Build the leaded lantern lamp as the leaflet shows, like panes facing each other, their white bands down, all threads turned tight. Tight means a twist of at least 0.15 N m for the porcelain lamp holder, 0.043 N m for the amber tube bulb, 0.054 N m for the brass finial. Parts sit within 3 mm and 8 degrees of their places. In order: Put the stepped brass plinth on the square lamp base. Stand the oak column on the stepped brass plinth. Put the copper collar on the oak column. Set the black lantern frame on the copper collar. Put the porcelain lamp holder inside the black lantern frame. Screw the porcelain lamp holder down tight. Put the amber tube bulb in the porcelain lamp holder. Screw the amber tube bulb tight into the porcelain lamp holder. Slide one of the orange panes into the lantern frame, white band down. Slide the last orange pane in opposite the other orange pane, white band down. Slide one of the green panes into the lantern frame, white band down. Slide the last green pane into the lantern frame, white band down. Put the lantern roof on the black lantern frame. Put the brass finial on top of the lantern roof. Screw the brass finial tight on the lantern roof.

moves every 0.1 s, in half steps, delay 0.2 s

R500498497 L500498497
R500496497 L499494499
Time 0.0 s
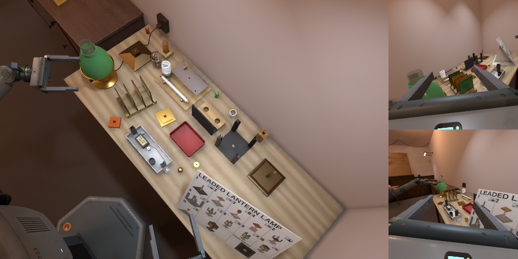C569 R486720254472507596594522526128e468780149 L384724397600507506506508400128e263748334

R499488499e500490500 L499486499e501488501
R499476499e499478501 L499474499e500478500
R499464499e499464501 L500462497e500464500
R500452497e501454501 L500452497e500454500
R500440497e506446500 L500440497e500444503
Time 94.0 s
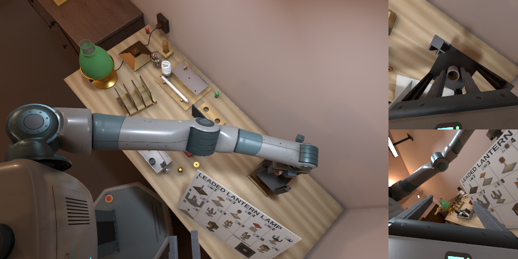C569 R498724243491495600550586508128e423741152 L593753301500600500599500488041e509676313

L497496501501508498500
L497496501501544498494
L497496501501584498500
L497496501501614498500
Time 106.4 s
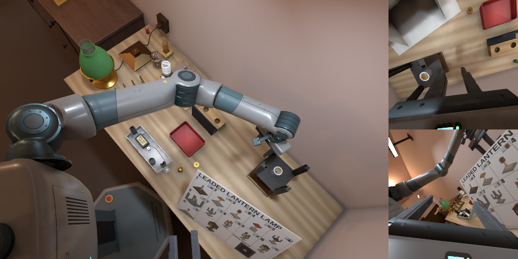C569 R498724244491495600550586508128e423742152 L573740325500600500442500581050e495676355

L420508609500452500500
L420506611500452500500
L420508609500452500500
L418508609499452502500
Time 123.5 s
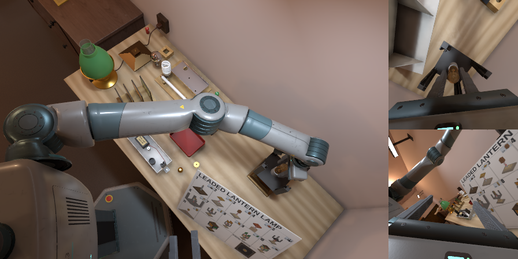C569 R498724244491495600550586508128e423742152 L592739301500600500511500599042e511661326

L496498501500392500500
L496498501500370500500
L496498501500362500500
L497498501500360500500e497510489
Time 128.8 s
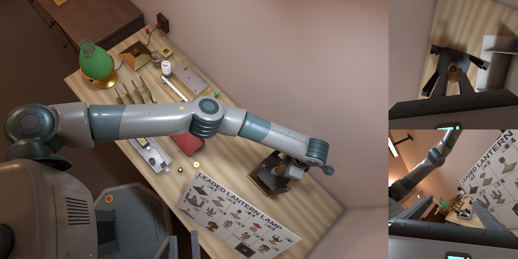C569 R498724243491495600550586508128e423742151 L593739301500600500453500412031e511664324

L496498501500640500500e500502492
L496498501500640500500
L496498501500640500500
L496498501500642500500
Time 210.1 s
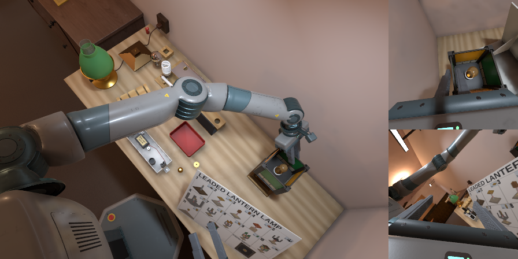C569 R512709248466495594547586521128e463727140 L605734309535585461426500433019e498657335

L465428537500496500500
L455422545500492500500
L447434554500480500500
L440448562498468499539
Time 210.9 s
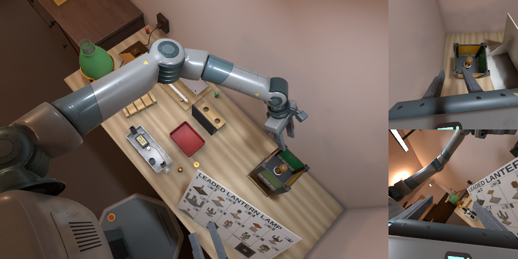C569 R512709248466495594547586521128e463727140 L592718324543585469441501419058e482646359

L410506583497450501500
L410512583497450501500
L409516585498450499500
L408518586498452499500
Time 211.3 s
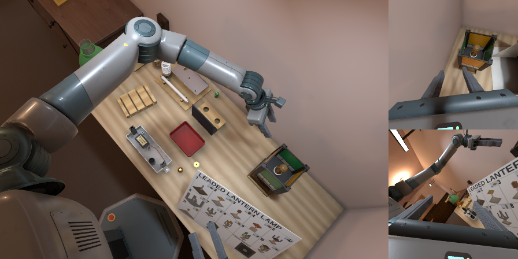C569 R511709248466495594547586521128e463727140 L577718338551584482466500406058e466642373

L405520587498452499500
L404522589500450500500
L404522589500450500500e415514527
L404522589501450498500e417510524
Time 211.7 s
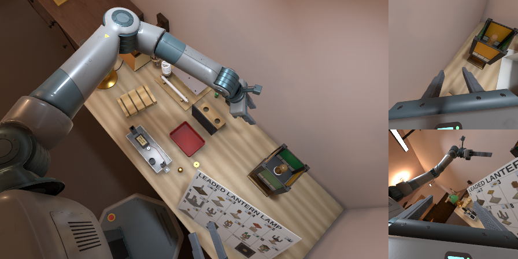C569 R511709248466496594547586521128e463727140 L562722353554584497494500400058e450642381

L404522589501450498500
L403522588501450498500
L403522588500452500500
L402522589500452500500
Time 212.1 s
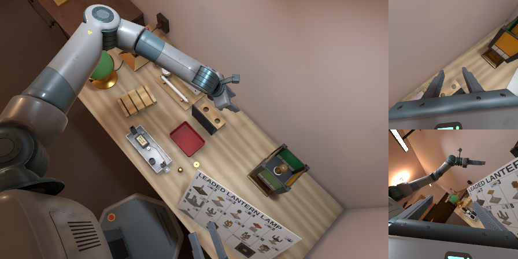C569 R511709248466496594547586521128e463726140 L546726369553584513524500403058e434644385

L399522590500450500500e429508508
L400522588501450498500e435502506
L400522588503450499500e440498505
L398522587503452499500
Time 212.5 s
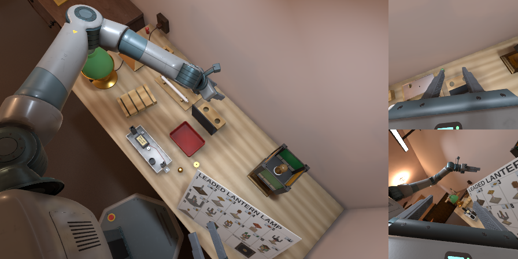C569 R511709248466496594547586521128e463726140 L529730384548583527550499414058e421647387

L398520587503452499500
L395520588500450500500
L395518588500450500500
L395518588502450501500
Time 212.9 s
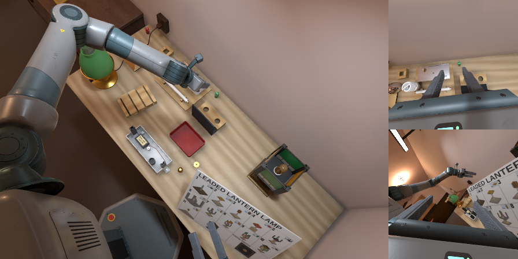C569 R511709248466496594547586521128e463727140 L512734399539583541573500431058e410647388

L395518588503450499500e463496498
L395518588503450499500e465490499
L395518585503450499500
L394518587502450501500
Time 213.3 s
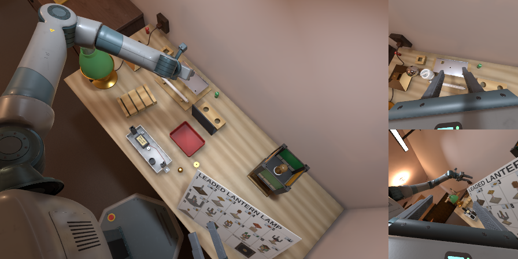C569 R511709249466496594547586521128e463726140 L495738415525583550590500456058e402646388

L393518584502452501500
L393518584502452501500
L393520584502450501500
L396520584502450501500
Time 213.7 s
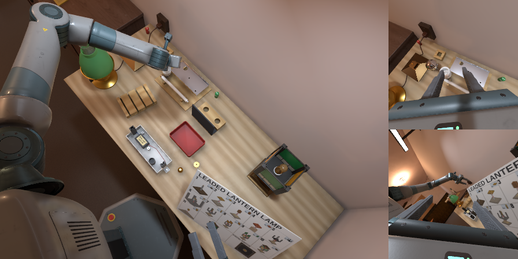C569 R511709249466496594547586521128e463727140 L477741430510582556599500483058e396645387

L396522579502450501500
L397526577502452501500e507508500
L400530574503452499500e510510499
L402534571503450499500e522518499
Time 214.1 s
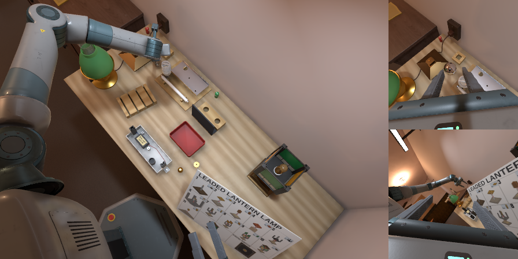C569 R511709249466496594547586521128e463727140 L459746444493582557599500512058e393646387

L405540565502450501500
L411548563502450501500
L417558557502452501500
L424564547503454502500
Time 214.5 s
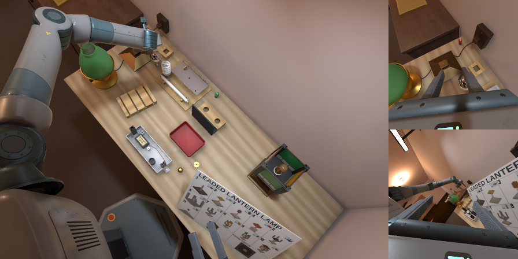C569 R511709249466496594547586521128e463726140 L443752457477582553592500540058e396649387

L436560535503460502500
L451548526502468501500
L472528515
hold
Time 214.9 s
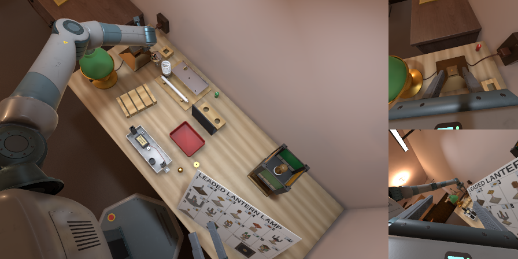C569 R511709249466496594547586521128e463726140 L431763465463581545578501563058e405658385

L496500500502498501500
hold
L499496497
hold
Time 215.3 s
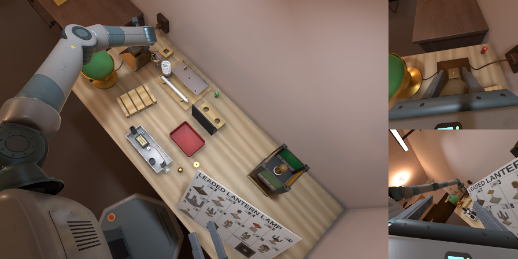C569 R511709248466496594547586521128e463726140 L428766467460581543574500567058e410662384

L497508498
L492526502
L487540506
L487544509
L489538507
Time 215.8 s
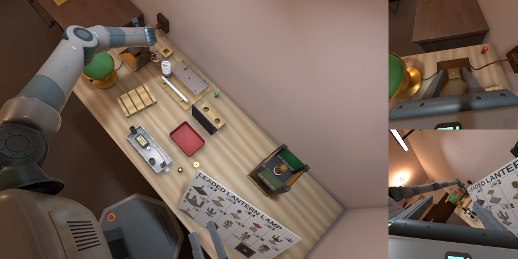C569 R511709249466496594547586521128e463726140 L428768467460581543574500567058e411664383

L492530505
L493520500501500498500
hold
hold
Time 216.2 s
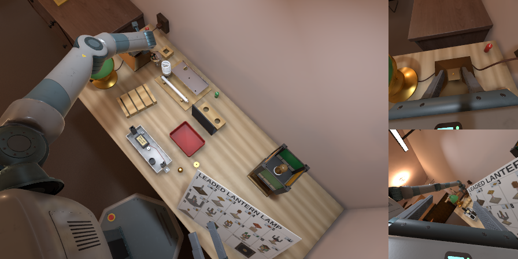C569 R511709249466496594547586521128e463726140 L426775469460581543574501567058e417670380

hold
L499496497500500500460
L499496497500500500460
L499496497500500500460
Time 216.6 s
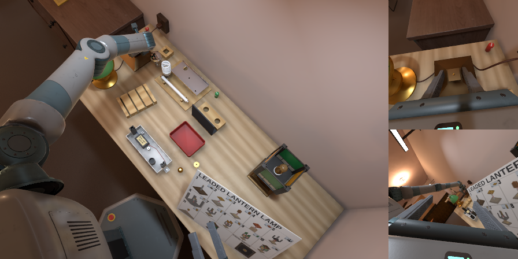C569 R511709249466496594547586521128e463726140 L425777469461581544574500567058e418672379

L499496497500500500490
L499496497500500500490
L499496497500500500490
hold
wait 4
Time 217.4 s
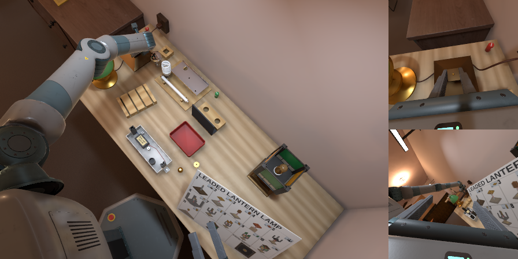C569 R511709249466496594547586521128e463726140 L425777469461581543574500567036e418672379

L499468497
L499436497
L498396499
L498370496
L504358490500502500500
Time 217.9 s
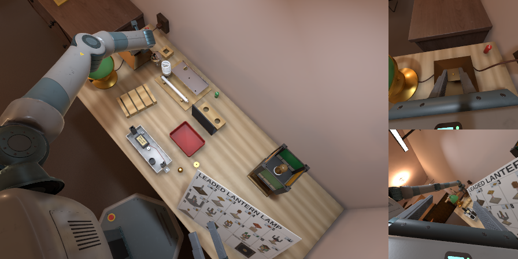C569 R512709249466496594547586521128e463726140 L426771469461581543574500567036e415668381

L511358483500506500500
L532374464500514500500
L552392443500522500500
L573412421500526500500e459450505
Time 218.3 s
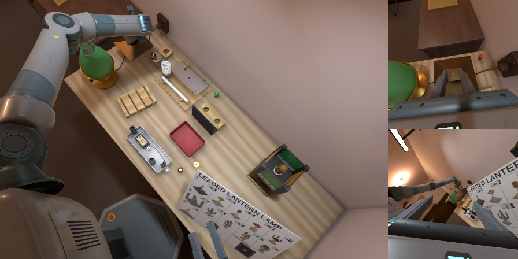C569 R511709249466496594547586521128e463726140 L427749468462581544576500565036e401653386

L585426409500528500500e470458503
L592440402500530500500
L595448397500530500500
L596454395500528500500
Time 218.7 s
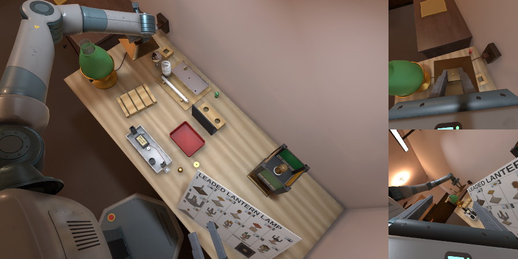C569 R511709249466496594547586521128e463726140 L439735455469581550585500553036e392643387

L597458393500528500500
L599462394500528500500
L600464393500528500500
L600466393500528500500e549508505
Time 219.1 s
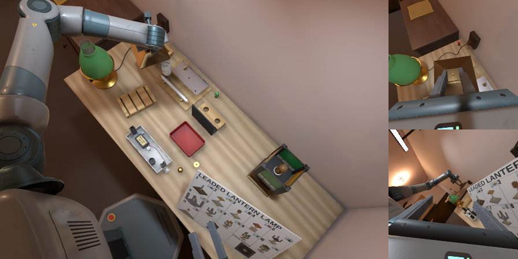C569 R511709249466496594547586521128e463727140 L455728438478581554592500538036e392641388

L598468392500528500500e556508504
L598468392500528500500e563506504
L598468392500528500500
L598470392500528500500
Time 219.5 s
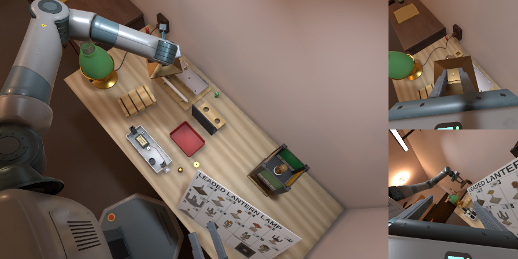C569 R511709249466496594547586521128e463726140 L472723421487581557597500522036e399642388

L598472392500528500500
L598472392500528500500
L599474390500528500500e592512492
L599474390500528500500e597512488
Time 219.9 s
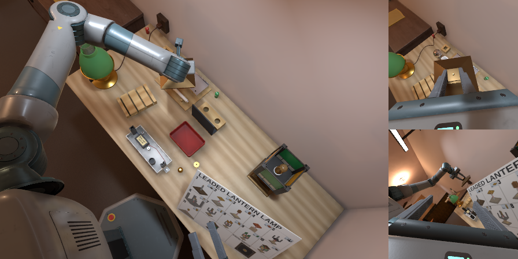C569 R511709249466496594547586521128e463726140 L489719403496581559600500506036e411644388

L599474390500528500500e602508484
L598476389500528500500e603510479
L598476389500528500500e603510475
L598478389500528500500e603508470
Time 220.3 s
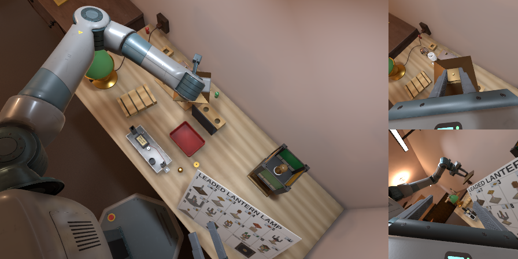C569 R511709249466496594547586521128e463726140 L506715385506581558599500490036e427647387

L598480389500528500500e604506466
L598480389501528498500e604500461
L598480389499528497500e610480456
L598480389499528497500e608474452
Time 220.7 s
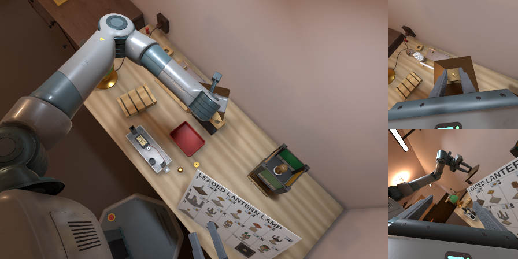C569 R511709248466496594547586521128e463726140 L523712366515581557596501473036e444648382

L598482389500528500500e608480445
L598484389500528500500e601490440
L599486387500528500500e597496436
L599488387498530499500e588498435
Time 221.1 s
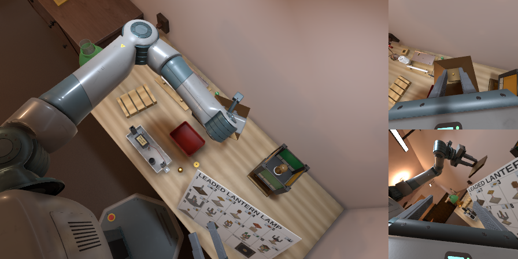C569 R512709248466496594547586521128e463726140 L540709348524581554591500458036e463645374

L596490388498530499500e588496428
L596492388499530497500
L596496388501528498500
L596504388501528498500
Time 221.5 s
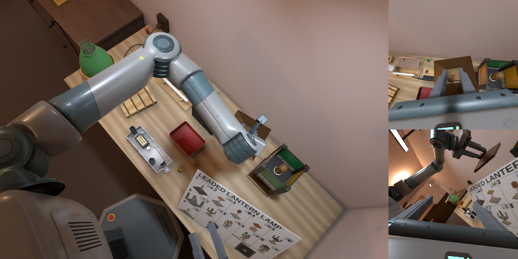C569 R512709248466495594547586521128e463726140 L557708329533581548583500444036e479645363

L593510393500528500500
L579512408498524499500
L561510429499520497500
L534506457
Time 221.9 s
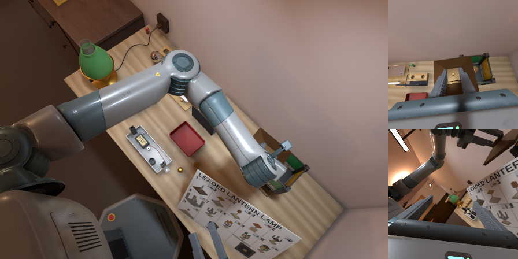C569 R512709248466495594547586521128e463726140 L574709311540581543572501431036e492645349

L514502481
L500498496500502500500
hold
L497496501
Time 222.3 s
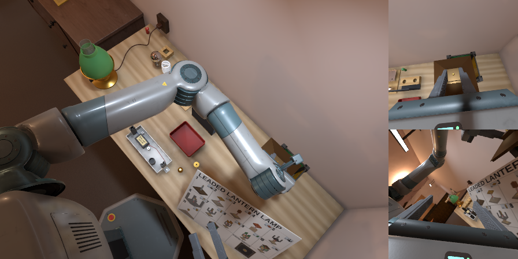C569 R512709248466495594547586521128e463726140 L580711303543581540568500426036e497647342

hold
L507496500
L524498499
L542500498
L553502498e525492464
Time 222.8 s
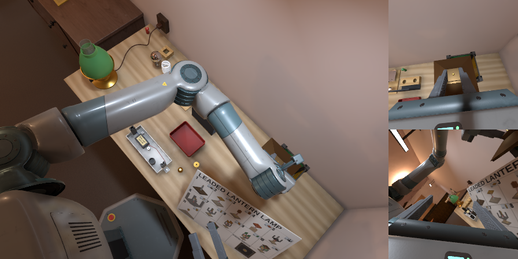C569 R512709248466495594547586521128e463726140 L580711303543581540567500426036e497647341

L553504498
L549502497
L536504499
L521506501
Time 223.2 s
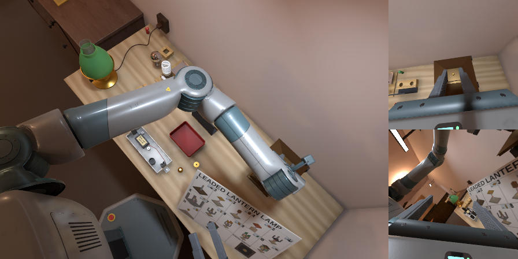C569 R512709248466495594547586521128e463727140 L589712303543581540568501426036e500646336

L509512501
L500516500
L497512501
L497506501
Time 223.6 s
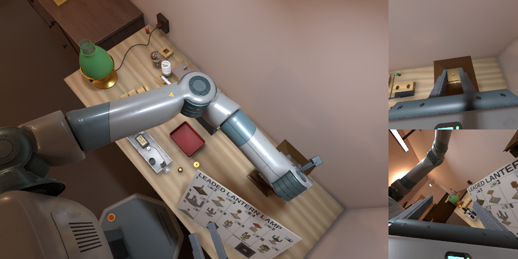C569 R512709248466495594547586521128e463727140 L594714303543581540567500426036e502646333

hold
hold
hold
L496502500
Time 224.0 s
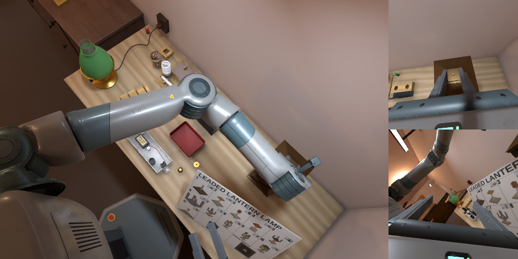C569 R512709248466495594547586521128e463727140 L594716303543581540567500426036e502648332

L496508500
hold
hold
L497498501
hold
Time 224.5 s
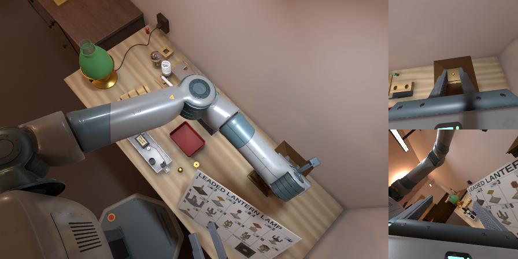C569 R512709248466495594547586521128e463727140 L594717303543581540567500426036e502649332

hold
hold
hold
L496498502
hold
L498500503
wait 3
L497500501499500502514
hold
hold
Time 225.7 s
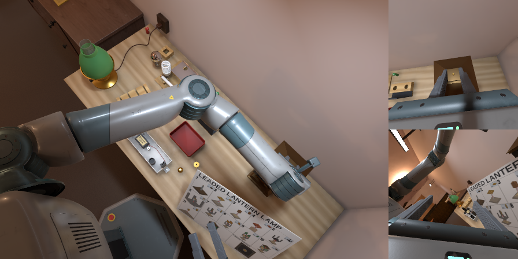C569 R512709248466495594547586521128e463727140 L594717303543581539567500426036e502649332

L497498501
hold
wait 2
L485476490
L472456480
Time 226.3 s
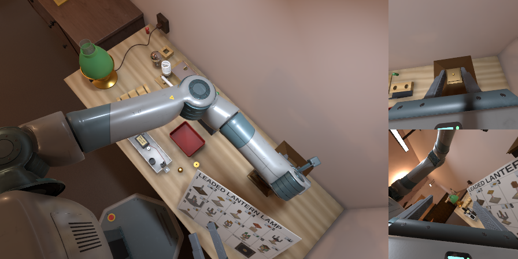C569 R512709248466495594547586521128e463727140 L595718303543582539567500426050e502649332

L453446478499504502500
L434454485495506504500
L408474499492510509500
L387498514489514514493
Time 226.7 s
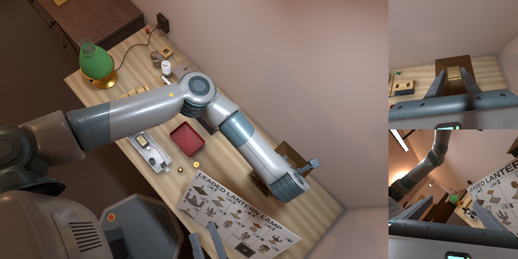C569 R512709248466495594547586521128e463727140 L591713300543582539567500426050e502646334

L373518526488516516500
L367530535487516518500
L365538538489516517500e418514590
L367542539489516517500e414512585
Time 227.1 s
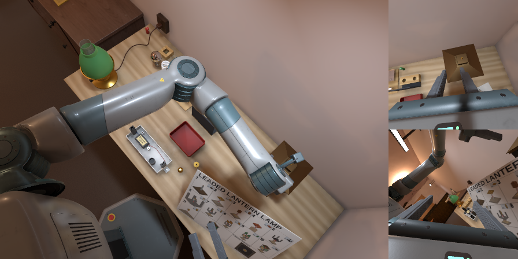C569 R512709248466495594547586521128e463727140 L575711301540586531561500421043e494645346

L367548539489516517500e410514580
L369550540489514517500
L370552542489514517500
L371554540491514518500
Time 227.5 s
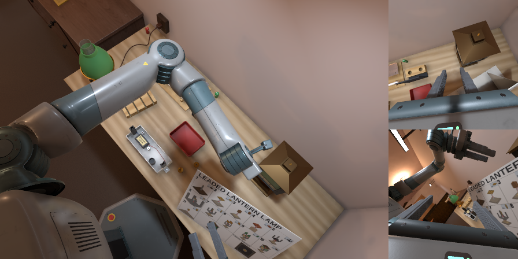C569 R512709248466495594547586521128e463726140 L553717308535591522554500416043e479648361

L371556537491514518500
L373560534491516518500e403514550
L376564529491516518500e407512543
L378570525493516519500
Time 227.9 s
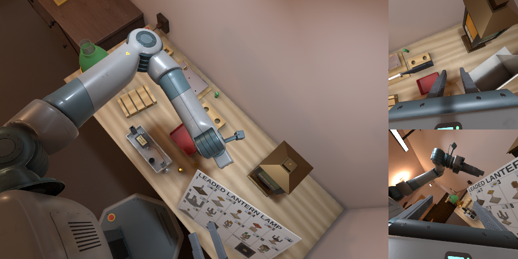C569 R512709248466495594547586521128e463727140 L531727315528595514546500411043e462651373

L383580514493516519500
L390590502493516519500
L404600487493516519500
L418606472493516519500e483546489
